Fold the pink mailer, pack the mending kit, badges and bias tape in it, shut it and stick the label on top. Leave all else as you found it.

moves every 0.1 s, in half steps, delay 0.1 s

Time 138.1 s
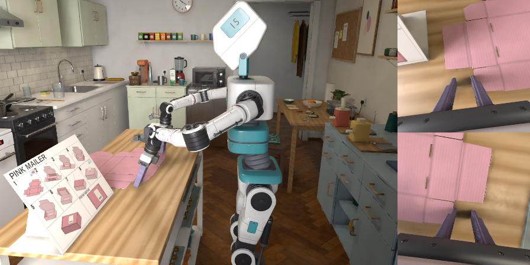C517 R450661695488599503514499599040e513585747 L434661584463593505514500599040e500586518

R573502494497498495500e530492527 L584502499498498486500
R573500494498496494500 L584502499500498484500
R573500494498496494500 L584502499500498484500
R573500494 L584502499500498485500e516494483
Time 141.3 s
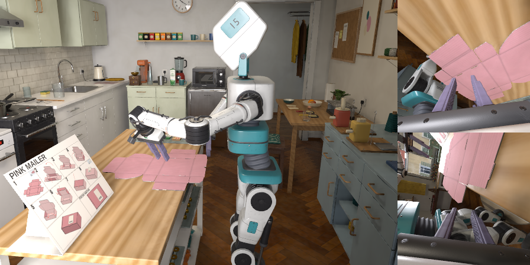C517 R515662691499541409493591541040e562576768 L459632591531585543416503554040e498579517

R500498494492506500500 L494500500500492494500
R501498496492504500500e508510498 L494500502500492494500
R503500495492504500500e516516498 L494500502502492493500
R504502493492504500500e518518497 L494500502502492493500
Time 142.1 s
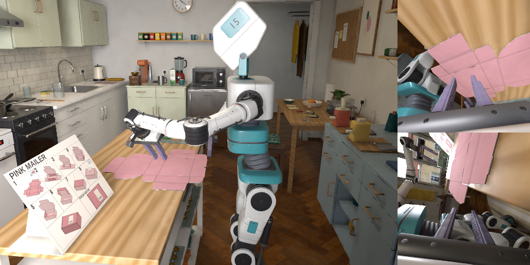C517 R516661689492530405496595531040e567583767 L457632591533581548410510543040e498579518

R501500498494506500500 L494500502500492494500
R505500495490508501500e521524493 L492498500502490491500
R502500485478516502500e546554480 L484498502503478481500
R504500476467526500500e571580463 L476500502504466468500
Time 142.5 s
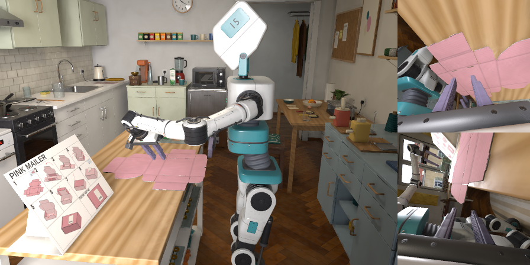C517 R517661689487524404498597525040e571586766 L455632592534579551408516537040e497580519

R497500466467530500500e580586448 L471502501506458459500
R478500440475530500500e577584437 L467506500506450453500
R462500417485528500500e568580427 L465508499507448449500
R454500411494524500500e557574423 L462510497507448447500
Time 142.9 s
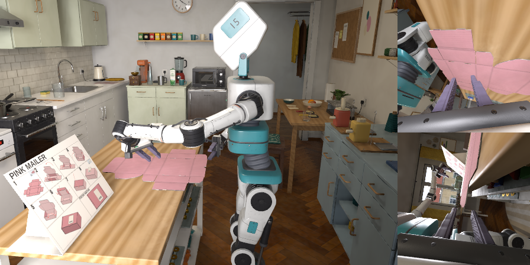C517 R515662680467503406500600503040e587604755 L449632592538565566410543509040e494583523

R454500417498520501500e543564425 L462510497507446447500
R462498431501516502500e532552432 L462510497505446447500
R473498451502510499500e523536446 L462510495505448447500
R486500477502506499500e511516472 L460512496506448445500
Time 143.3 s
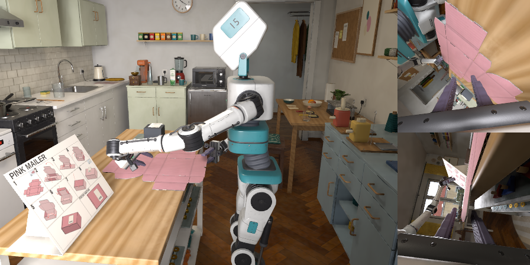C517 R505661660451499413500600499040e598621735 L439634591529545585443579477040e493590527

L464510497507456455500
L481506499502476477500
L496500499
hold
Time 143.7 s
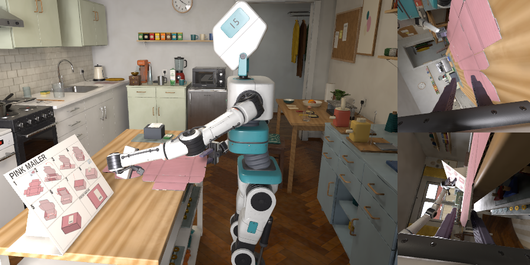C517 R504661659450500413500600500040e599621735 L433636591517536592474591469040e495592527

hold
R500500500500500500460
hold
hold
hold
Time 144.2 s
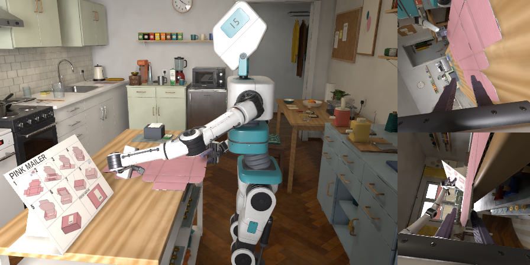C517 R504661659450500413500600500039e599621735 L434636591517536592473591469040e495592526

hold
hold
R500496500496500501500
R502486499490500501500e505508486
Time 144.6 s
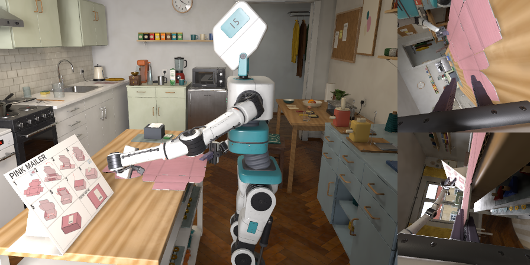C517 R504661659450500413500600500003e598621735 L434636591517536592473591469040e495592526

R500476500486500502500e509512477
R501470502482500503500e509514473
R501468504480500501500e506514476
R501468504480500503500e505514478
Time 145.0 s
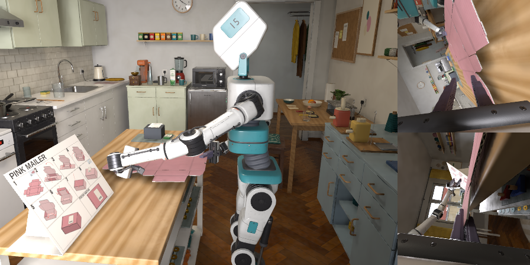C517 R504657659450491414499600490003e600623731 L434636591517536592473591469040e495592526

R501474504482500503500e504512476
R501482502488500503500e505510478
R499490502494500502500e504508484 L504504515502500499500
R498496501496500501500 L510514555508500500500
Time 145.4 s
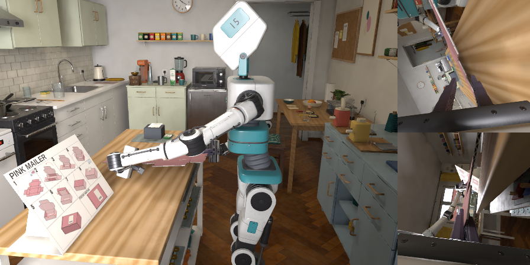C517 R504651660450481415498598479003e601625726 L433636591517536592473591469040e495592526

L515520589512500499500
L518524601514500498500
L516522595514498498500
L515520581510498499500
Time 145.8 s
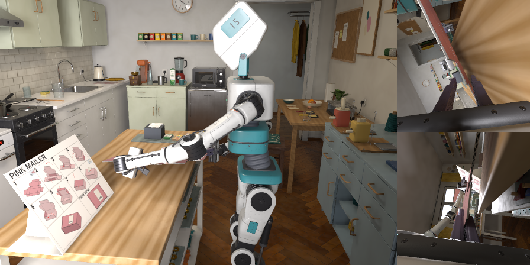C517 R504651660450479416498597477003e601626725 L436640607518528594474594477040e495598530

L511514559508498500500
L506506530
hold
hold
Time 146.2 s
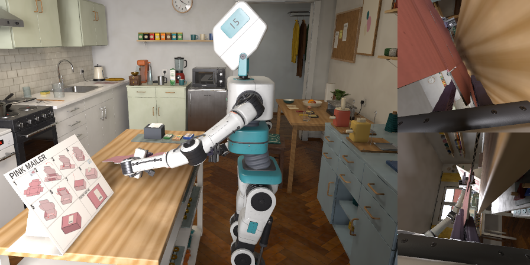C517 R504651660450480416498597477003e601626725 L439643621517522596474595482040e496604534

hold
L500500500500500500460
hold
hold
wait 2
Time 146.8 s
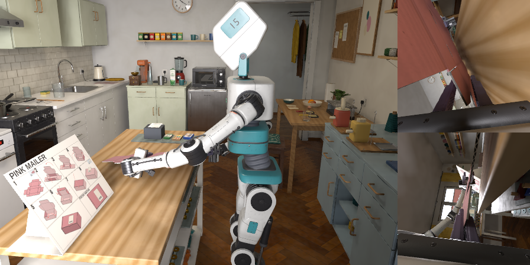C517 R504651660450480416498597477003e601626725 L439643620517522596474595482019e496604534

hold
R502496501
hold
R500490500499498496500 L499492498502502506500
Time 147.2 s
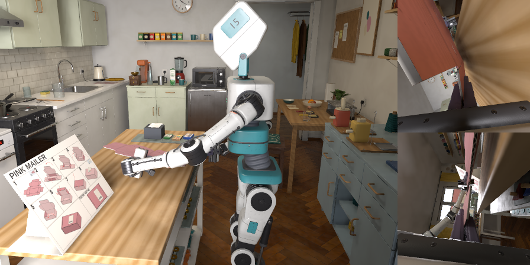C517 R504651660450481415499598479003e601626726 L439643621517522596475595482003e496604534

R500474500503496479500 L501468496504504515500
R498460501506492461500 L505454495509504527500
R492456502509492446500 L504464493516506537500e515516494
R485458500510492435500 L502484491520508544500e518538512
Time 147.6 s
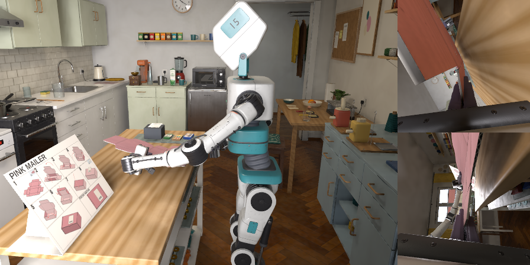C517 R504645660451495413520597483003e601614740 L440636620516519597463592488003e498605531

R482470501509494430500e415398619 L502498491520506546500e514536515
R479478499506494428500e394404600 L502502493519504549500
R475484500505496433500e391418572 L505500495516504554500
R473490501502496435500e402444544 L507502496513504559500
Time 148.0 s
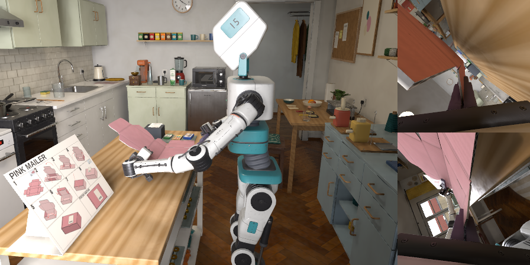C517 R500639659459521411561579491003e586597759 L440635618514510598437577501003e501610533

R472492503500498436500e426482517 L510502497512502561500
R472494503497498433500e448528497 L512496499509502566500
R468496504494500429500e450560482 L514492498507502568500
R464498503491502426500e438564475 L516496498507502575500
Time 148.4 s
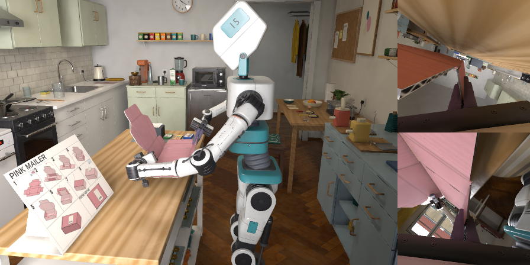C517 R494637660476539411591541493003e568593764 L442636618511509599409541507003e505613531

R457502503492502421500e420558469 L515500496508502580500
R457502503492502420500e414552462 L515502496508502580500
R459504502492502421500 L514504496508502579500
R464506503493504425500 L511508495508502572500
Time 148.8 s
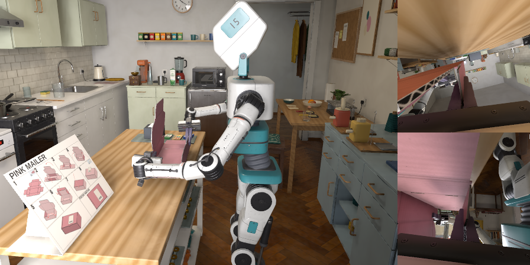C517 R485637661501542409598483493003e551606757 L446636618506510599402483507003e512617527

R468508504493504434500 L509510496507502566500
R472508505494502444500 L505510497507502558500
R476508504494502454500 L501510498506502546500
R483506505497502472500 L497508497503502528500
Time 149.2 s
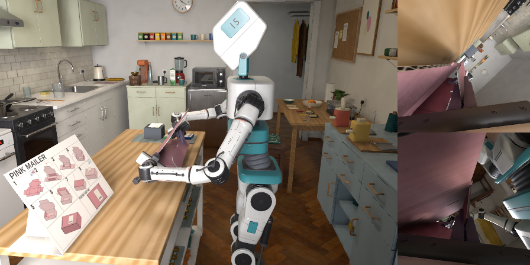C517 R478639661520533408578438495003e535612748 L448638618502508600422438506003e518621528

R491504504 L495506497503500510500
R503502503500502525500 L487506497499500482500
R513504503501502560500 L479506499498500451500
R522514505502502580500 L473512501495500433500
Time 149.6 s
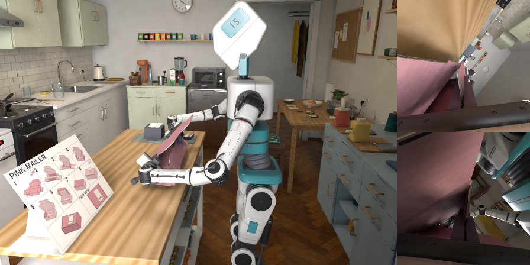C517 R475641661521533408575435494003e532612746 L447640618502507600426433506003e517622530

R528522503503500584500 L471522499495500425500
R528530503504500580500 L473528499496498431500
R526534504503500576500 L477532498498498445500
R521532503502500564500 L483530498498500461500
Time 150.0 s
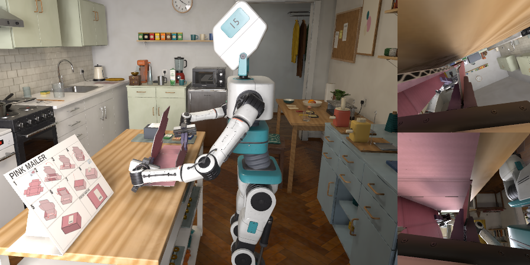C517 R482647660494543410600497492003e555610755 L441645618507510599402485508003e506619537

R517524502502498547500 L489524499500500477500
R511514503499498527500 L495514497501500489500
R505504503499500511500
L499502496
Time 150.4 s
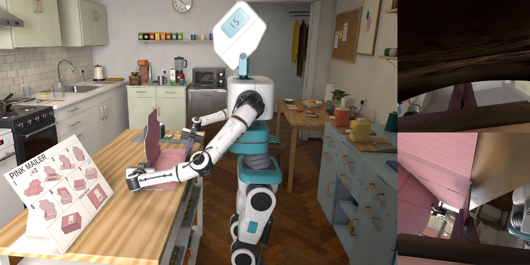C517 R484652660481541411596527492003e563611755 L439649618508509599400500508003e504619540

hold
R502496501498500501537
L499500498
hold
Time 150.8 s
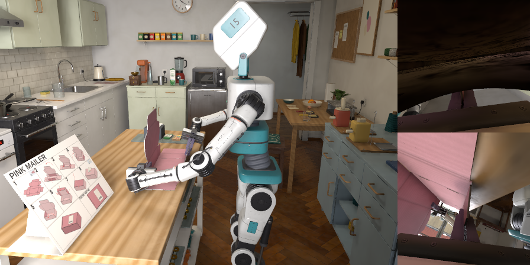C517 R484652660481542411596527492003e562610755 L439650618508509599400500508003e504619541

R501498502
hold
hold
R501500504
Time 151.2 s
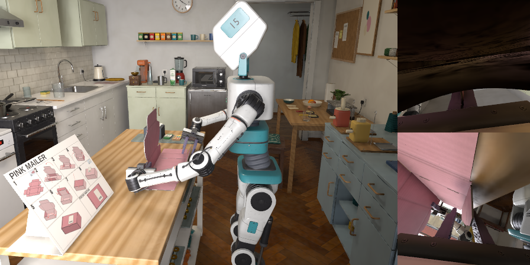C517 R485652661481541411596527492040e563610755 L439650618508509599400500508003e503618541

R503502534499500504500
R505504575501500510500
R509506597502498514500
R506506596502498514500
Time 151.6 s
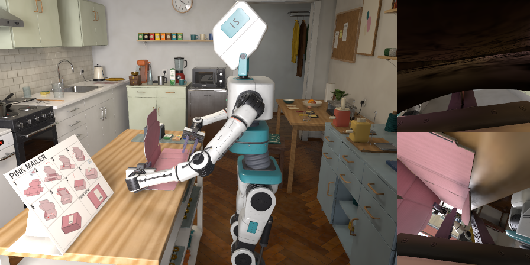C517 R485652669479540411595531492040e567607757 L439650618508509599400500508003e503618541

R468490560500500508500
R423472516
R418468478
R437476456501500502500
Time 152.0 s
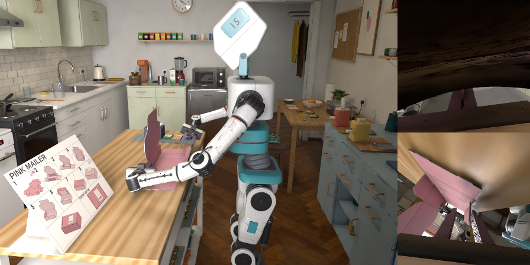C517 R478650682478539411593537493040e565607758 L439650618508509599400500508003e503619541

R456484443
R467488436
R489496435
R511506439e494508493
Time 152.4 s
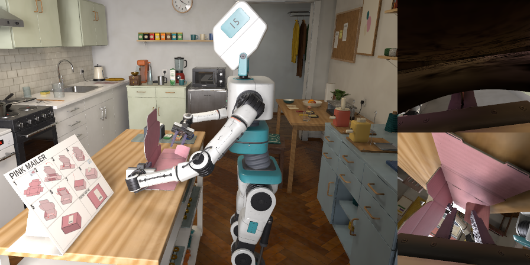C517 R467646671478539411592538493040e554613753 L439650618509509599400500509003e503618541

R532516446
R542520456
R536514503
R516506562499500498500
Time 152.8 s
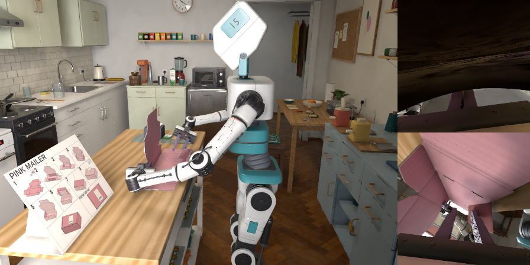C517 R473649658477539411592538493039e555614752 L439650618509509599400500509003e503618541

R493504586500500492500
R476506585498500484500
R459508575498498476500
R448510563498498469500
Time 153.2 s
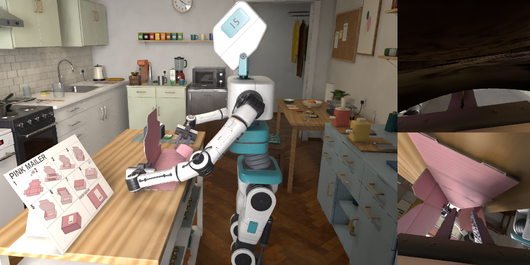C517 R472651676480540411595529492040e555611754 L439650618509509599400500509003e503618541

R445510558498500468500
R443510558498502468500
R434508548500500475500
R421506531500500484500
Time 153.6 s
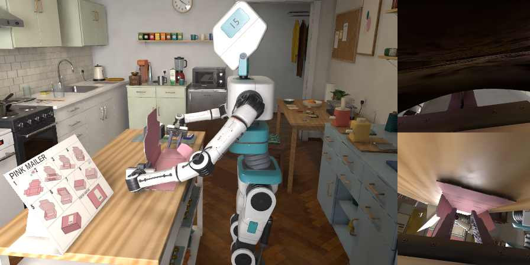C517 R461652688490541410599508492040e542612751 L439650618508509599400500508003e503618541

R431504495
R455502460
R509502456504502499500
R566502466
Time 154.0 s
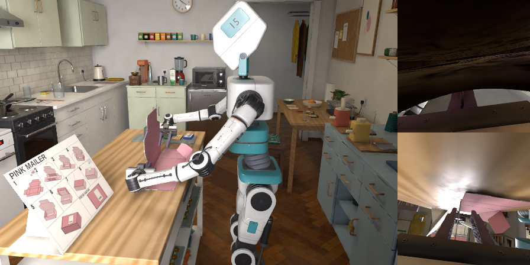C517 R447653688494541409600500493040e525612742 L439650618508509599400500508003e503618541

R579500463
R561500447e556502525
R537500437
R524500434498498501500
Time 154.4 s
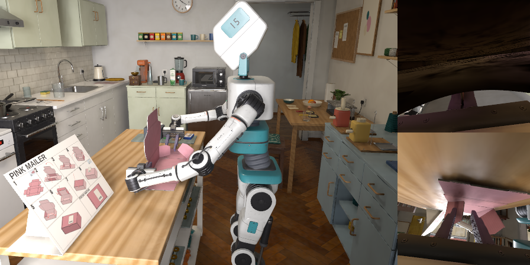C517 R460653678492543410600500492040e539613748 L439650618509509599400500509003e503618541

R504500435
R482502439
R460502448
R449500462
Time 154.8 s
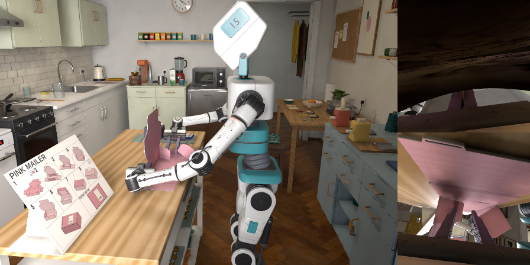C517 R461653664493542410600500492040e538616745 L439650618509509599400500510003e503618541

R464498505
R490500556
R504500586
R506500587
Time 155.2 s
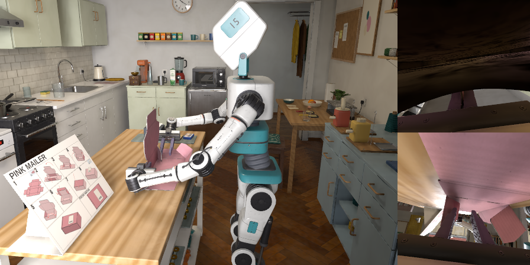C517 R454653665494542410600500493039e532617742 L438650618508509599400500508003e503618541

R504500555
R503500518
R501500502
R500500500
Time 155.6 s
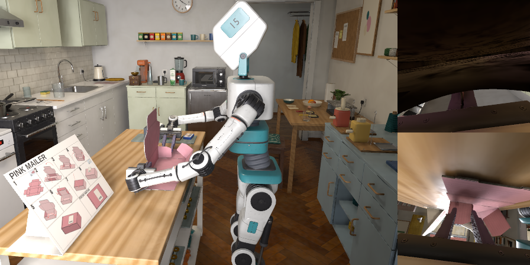C517 R455653678493542410600500493040e534614745 L439650618508509599400500508003e503618541

R500500500502500499500
R506496500520492507500
R514488505545482515500
R516482506556476518500
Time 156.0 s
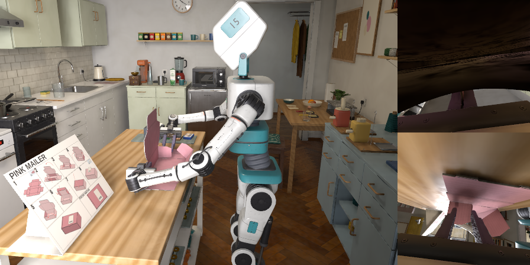C517 R456653678494548412600503495040e534613746 L439650618508509599400500508003e503618541

R517482508558476518500
R515480511558476518500
R513478511559476520500
R513478511559476520500
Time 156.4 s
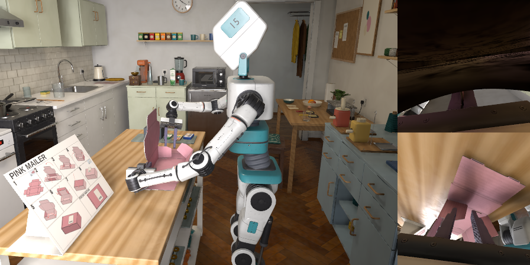C517 R459649679499581441597515517040e529602750 L439650618508509599400500508003e503618541

R514476513558476518500
R510474514560476517500
R507472513560476517500e441468470
R507470511557474520500e445460471
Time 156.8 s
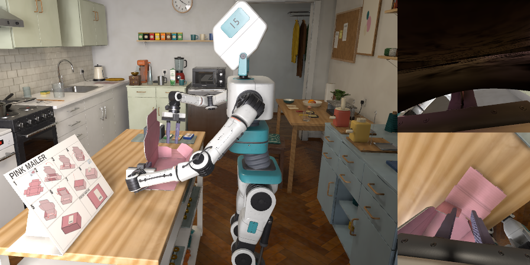C517 R462642683490599487588514545040e515594745 L439650618508509599400500508003e503619541

R508470506554470523500e447444470
R506476498548464525500e454436475
R502482493542460526500e465454476
R500488485534454528500e478478481
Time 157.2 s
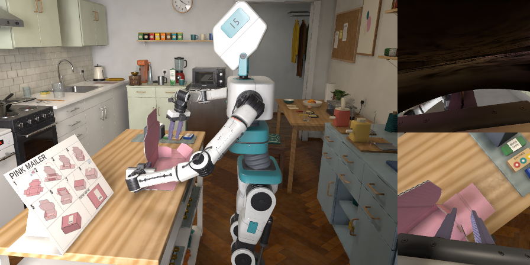C517 R463637684473595519575508566040e507584741 L439650618508509599400500508003e503618541

R500494475528448530500e489492490
R498500468520446530500e500498500
R497506466516444529500
R500518467517448533500
